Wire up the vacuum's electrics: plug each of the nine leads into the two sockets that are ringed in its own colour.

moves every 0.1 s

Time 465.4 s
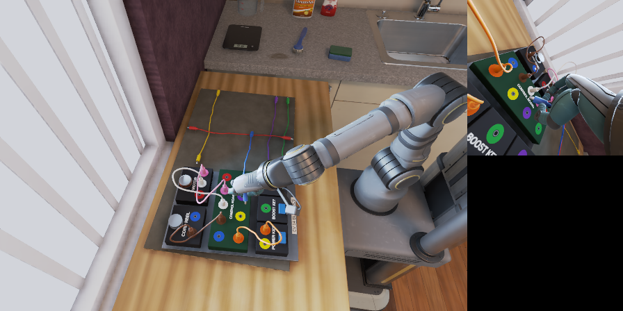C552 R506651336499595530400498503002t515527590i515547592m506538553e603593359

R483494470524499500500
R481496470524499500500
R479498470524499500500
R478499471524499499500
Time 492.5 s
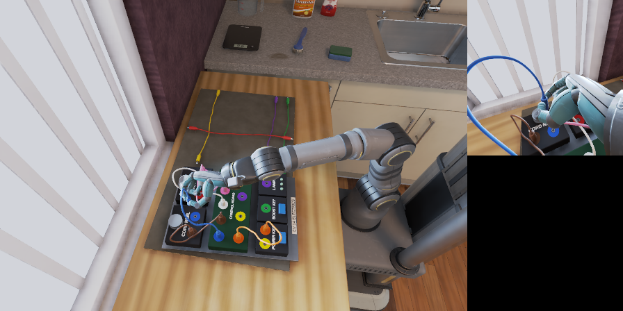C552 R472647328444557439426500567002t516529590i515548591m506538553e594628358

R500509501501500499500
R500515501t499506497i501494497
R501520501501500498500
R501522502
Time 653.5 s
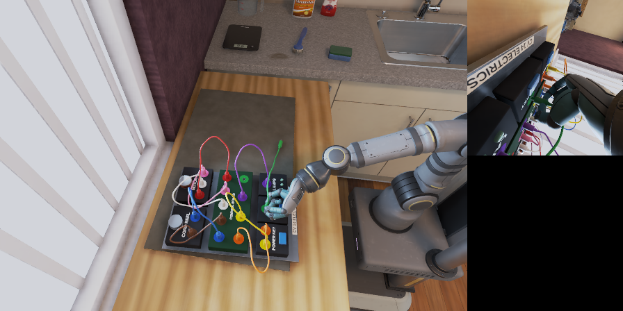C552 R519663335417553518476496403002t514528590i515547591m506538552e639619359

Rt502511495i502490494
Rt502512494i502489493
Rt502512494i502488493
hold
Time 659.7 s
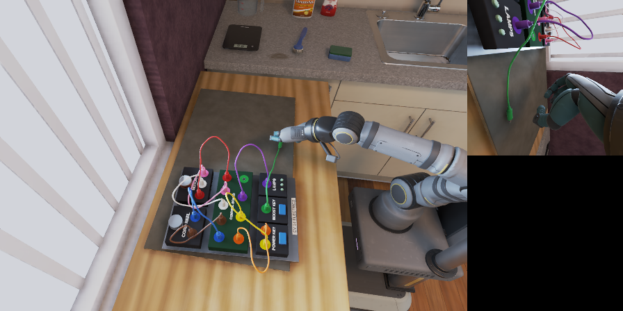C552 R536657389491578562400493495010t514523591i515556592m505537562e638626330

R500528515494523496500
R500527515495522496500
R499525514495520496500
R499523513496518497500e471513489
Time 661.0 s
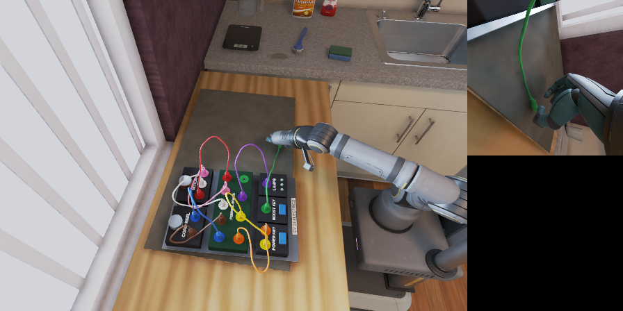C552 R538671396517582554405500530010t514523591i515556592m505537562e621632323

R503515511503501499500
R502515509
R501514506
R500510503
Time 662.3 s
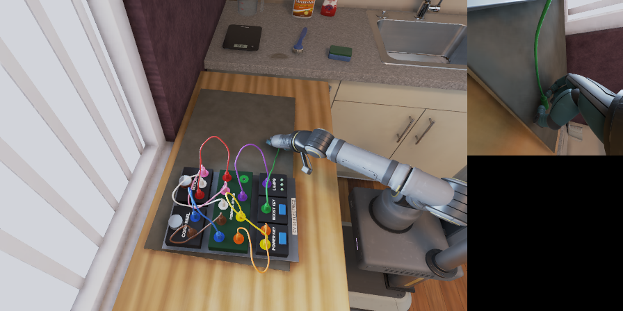C552 R539677399518581556405500531011t514523590i514556591m505537562e620633323

hold
R500502500t501504500i500495500
R500501500
R500498500
R500494500i501495500
R500488499t500502500i501495500
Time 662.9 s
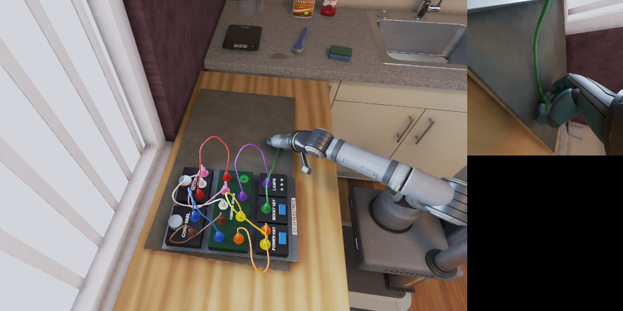C552 R539677399518581556405500531005t515527590i515552592m505537562e620633323

R499483499t500500501i501495500
R499483499t500496500i501495500
R499486500i500495500
Ri500495500
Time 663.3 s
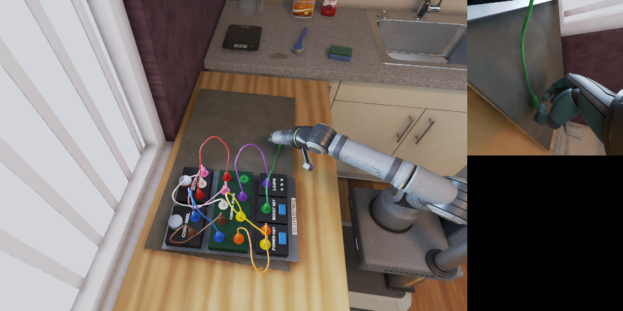C552 R538672398518581556405500531004t515525590i516546592m505537562e621633323

R500496501t500501499i500499499
Rt500508497i501495496m500500498
Rt500504501i500498500m500500501
Rt500504501m500500501
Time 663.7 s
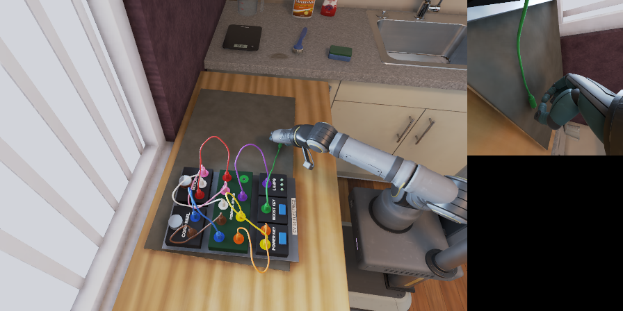C552 R538671398518581556405500531000t515528589i516543590m506537561e621632323

Rt500503502
Rt500496500i499511500
Rt500493500i499513500
Ri499512500
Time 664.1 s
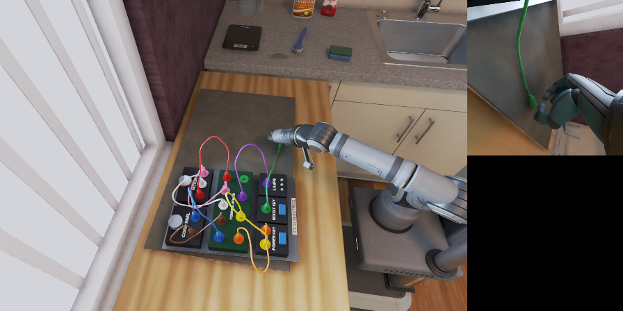C552 R538671399518581556405500531006t515526590i515552591m506537563e621632323

Rt500496500i499506500
hold
hold
R500502501
R500505501
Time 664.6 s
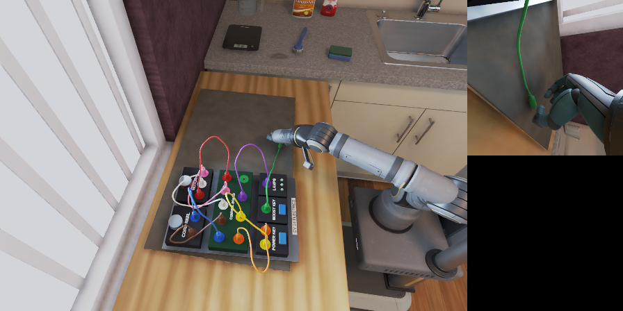C552 R539671399518581556405500531010t515523590i514556591m506537563e621632323

R500509502
R501512502
R501514502
R501513502
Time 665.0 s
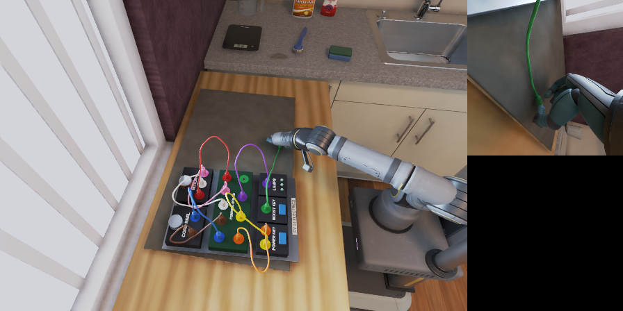C552 R539675399518581556405500531010t515523590i514556591m506537563e621633323

R500511502
R500508501
R499505501
hold
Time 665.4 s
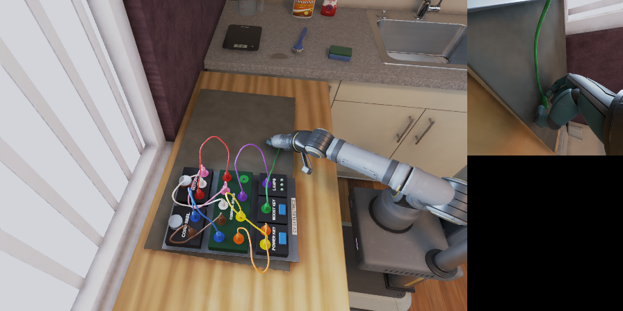C552 R539677399518581556405500531010t514523590i514556591m506537563e620633323

hold
hold
Rt500505500i500495500
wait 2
Ri501495500
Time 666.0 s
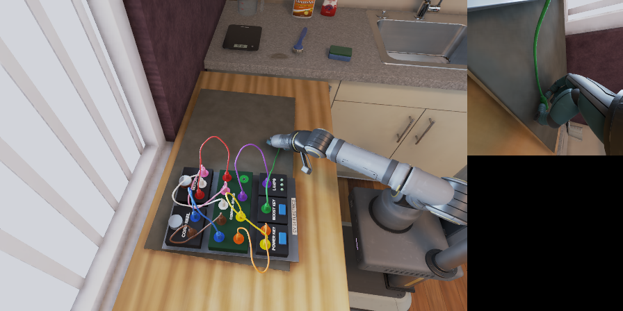C552 R538677399518581556405500531005t514527590i515553592m506537563e620633323

R501502500i500495500
Rt500501500
Rt500501500i501494500
Rt500503500
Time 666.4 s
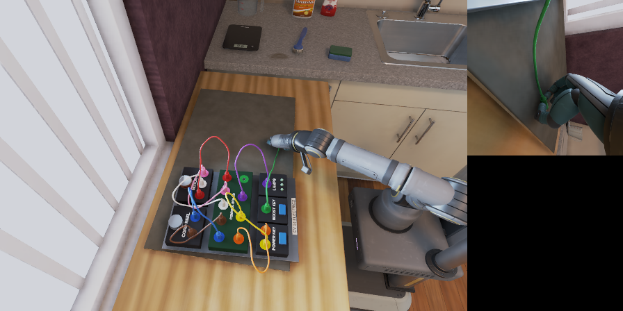C552 R538677399518581556405499531003t514528590i515552592m506537563e620633323

hold
Rt501500499i501496498
Rt501505497i502491495m500500498
Rt502509494i503487492m500500497
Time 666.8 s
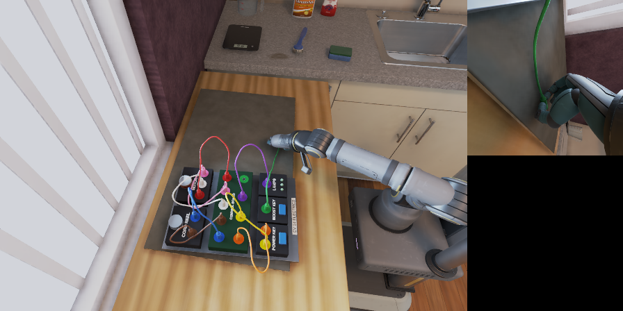C552 R538677399518581556405499531002t515529590i515550592m506537562e620633323

R501500500t501511494i502487492
R500497500i502487493m500500497
R500493498m500500497
R499487498
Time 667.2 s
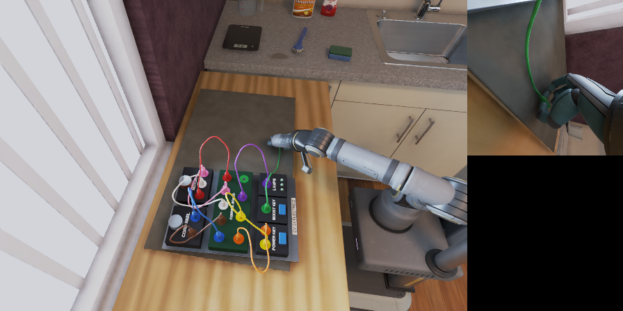C552 R539676399518581556405500531000t513530589i515549592m506537559e620633323

R500483499t503507497i502491495m500500497
R500484499t502504499i501495498
R499489500m500500497e500501499
R499494500e499501498
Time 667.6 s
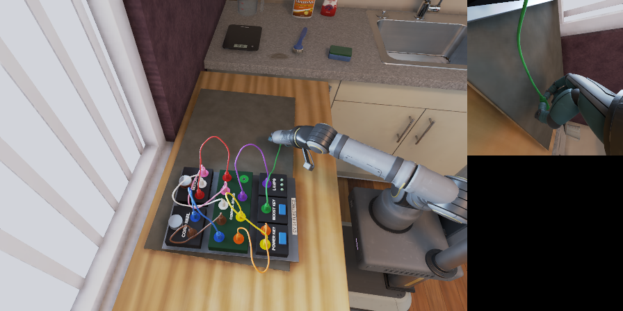C552 R539671398518581556405500531001t515529590i516549592m506537556e621632323

Rt501505498m500500498e499501498
hold
hold
R500500501i501495497m500501499
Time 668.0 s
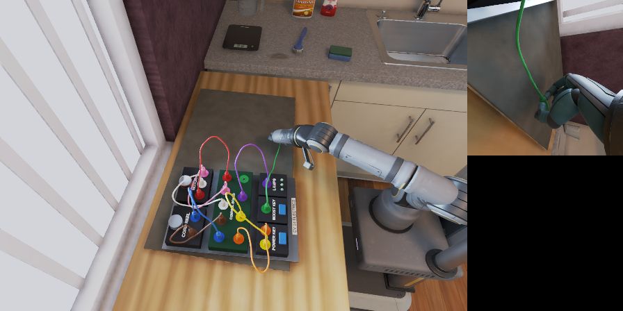C552 R539671398518581556405500531001t515529590i515549592m506537554e621633323

hold
hold
hold
R500500502
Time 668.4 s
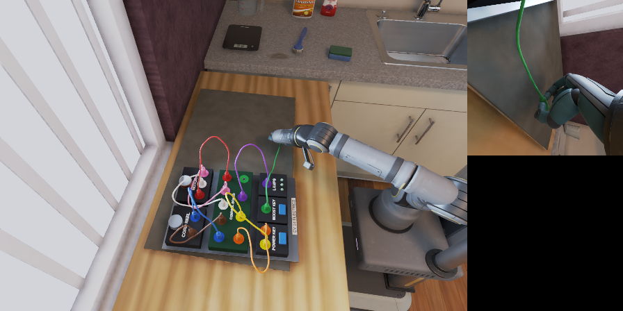C552 R539671398518581556405500531002t515529590i515549592m506538553e621633323

hold
hold
hold
hold
R499498499496500501500
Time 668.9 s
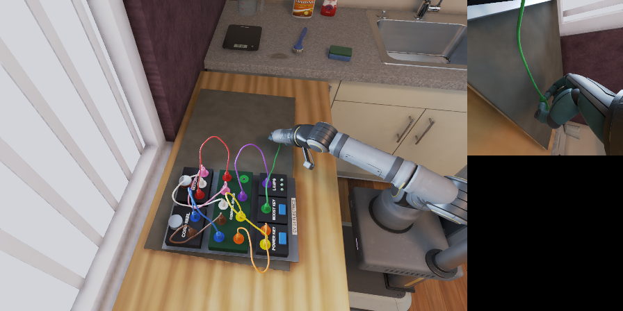C552 R539671399518581556405500531002t515529590i515549592m506538553e621633323

R498495498491500503500
R497492497485500505500
R496491496481501507500
R496490495479501508500
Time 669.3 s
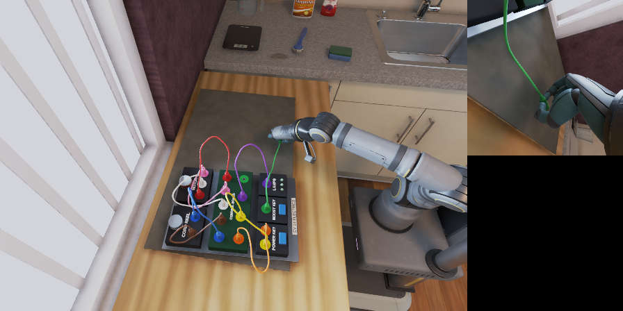C552 R538669397514588545405500532002t515529590i515549592m506538553e622629328

R495490494477501508500
R495489495477501508500
R495489495477501508500
R496489495477501508500
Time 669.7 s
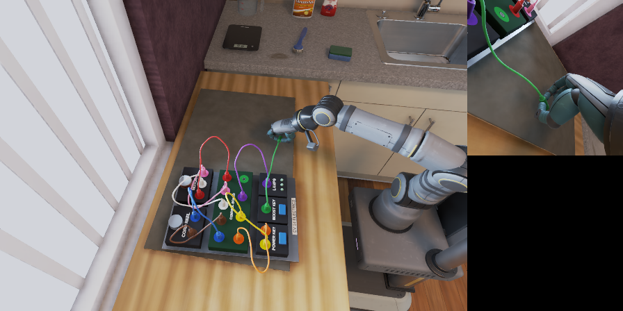C552 R536665394505598517406499533002t515529590i515549592m506538553e625624338

R496490495477500508500e507491526
R495491495477500509500
R495492495477501509500
R494493495477501508500
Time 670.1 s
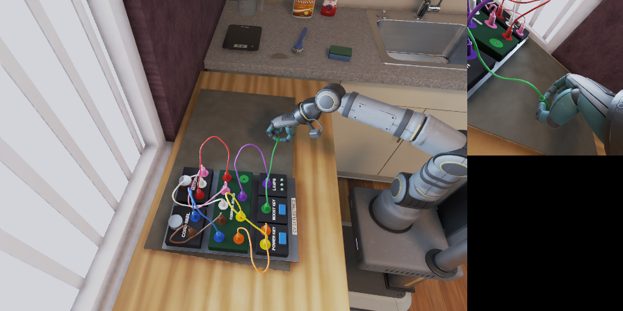C552 R534662391495600492406498534002t515529590i515549592m506538553e627621346

R494493494477501508500
R493493494477501508500
R492494493477501508500
R488494490477501508500
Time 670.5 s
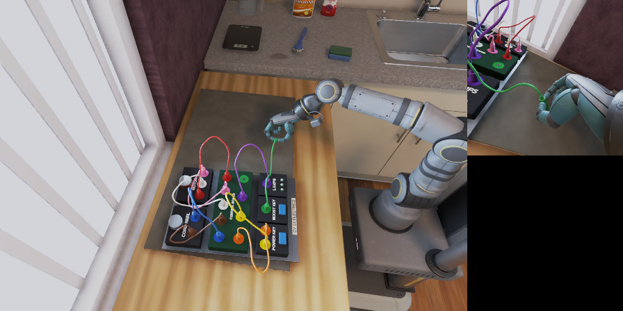C552 R531660388486593466407499536002t515529590i515549592m506538553e630620355

R484494485477501508500
R480495482477501509500
R478497481477501509500t500506497
R477498481477501509500t500508496i501493497
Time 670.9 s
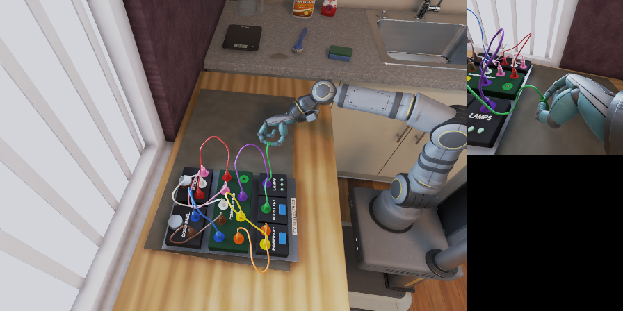C552 R525658382477579444407499537002t515529590i515549592m506538553e631619364

R477499480477501508500t500506497i501495498e501506540
R477500480477501508500t500507496i501493497
R477500479477501508500t501506496i501494497
R476501476479501508500t501507496i501493497
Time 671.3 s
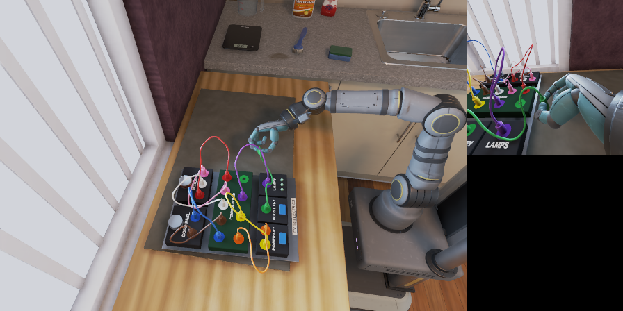C552 R517657374469560426408500538002t515529590i515549592m506538553e631622377

R476503473481501507500t501505497i501495498
R475506467487500505500
R477508463
R481508466
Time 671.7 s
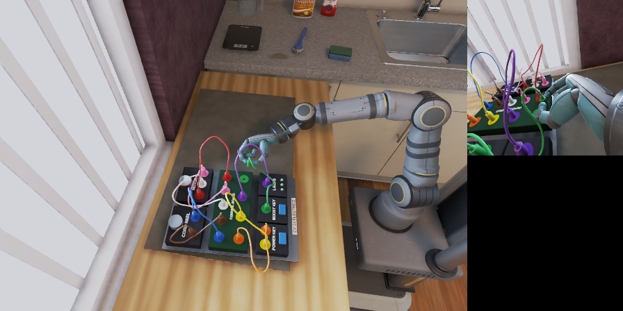C552 R509659363467547418407500538002t515529590i515549592m506538553e627625386

R486506474
R492503486
R496501494
hold
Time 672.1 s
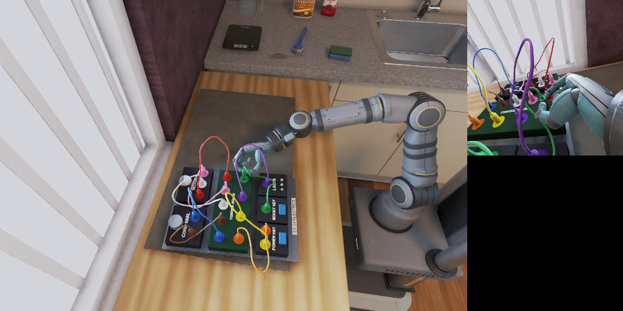C552 R506660358466547418408500538002t515529590i515549592m506538553e624626386

hold
R500500500
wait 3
R500502500499500500500t501506497i501494497
R500505500498500500500t501508496i501492496
R500507500497500500500
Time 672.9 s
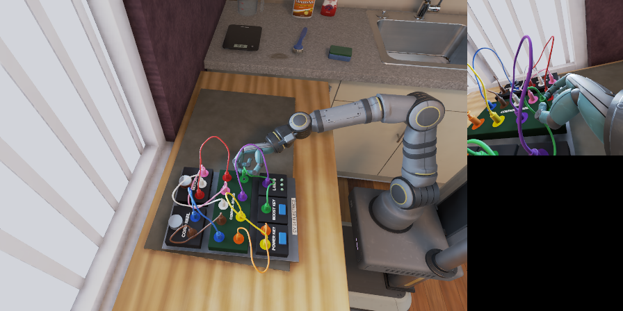C552 R506661358466546418408500538002t515529590i515549592m506538553e624627386

R500507500497500501500t502510496i502491496
R500506500t501509496i502490494
R500505500
R500504500
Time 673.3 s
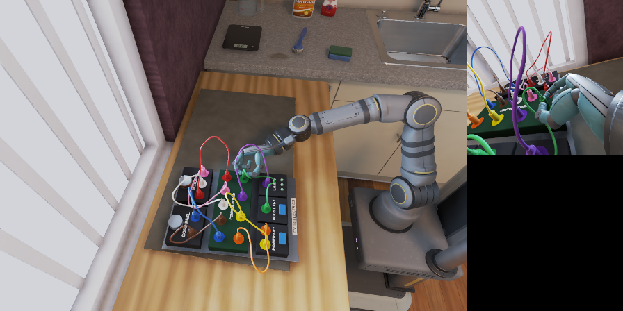C552 R506663358466544417408501538001t515530590i515549592m506538553e623628389

R500504500
R500503501
R500503501
Rt501511494i502488493
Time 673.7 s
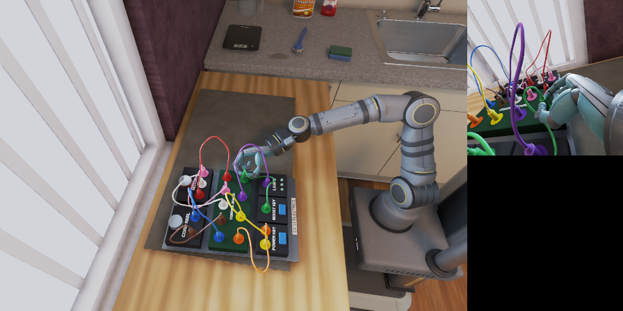C552 R506664358466544417408500538001t515529590i515549592m506538553e623628390

Rt501513493i503486492
Rt501515492i502485490
Rt502517490i501484489
Rt503519489i503482487
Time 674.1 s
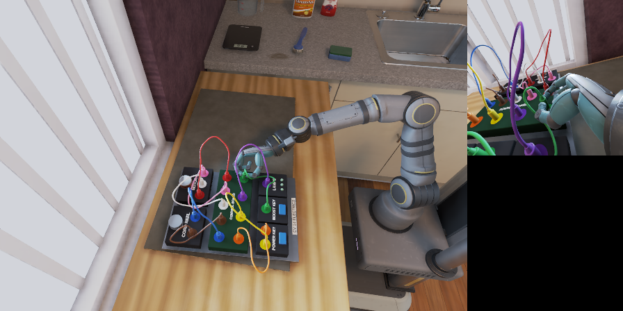C552 R506664358466544417408500538001t515529590i516548592m506538553e623629390

Rt503520488i504481486
hold
hold
hold
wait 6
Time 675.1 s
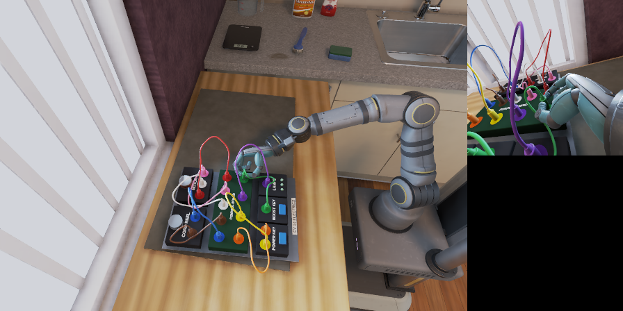C552 R506664358466544417408500538001t515530590i515548592m506538553e623629390

hold
hold
hold
R500501501
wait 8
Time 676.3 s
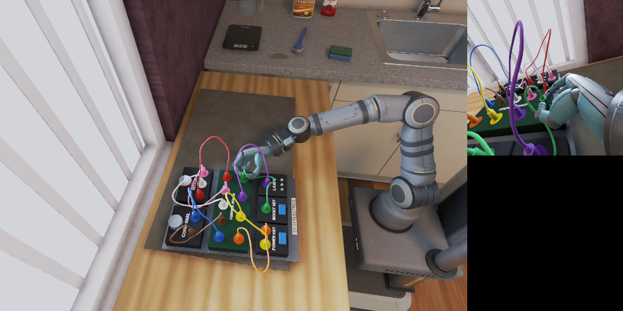C552 R506664358466544417408500538001t515530590i515548592m506538553e623629390

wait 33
Rt503520487i505480485
hold
hold
Rm499498506
Rm499500508
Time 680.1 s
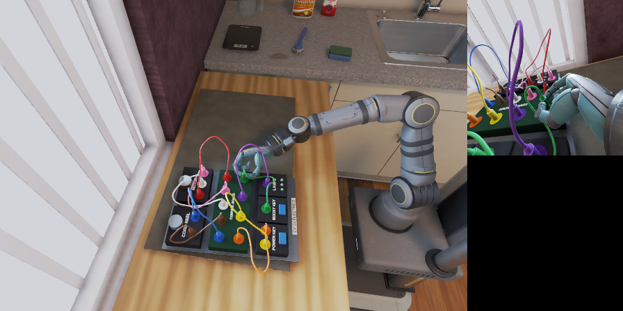C552 R506664358466544417408500538000t515530590i515548592m505537554e623629390

Rm499500508
Rm500499507
Rm500498505
Rm500498505
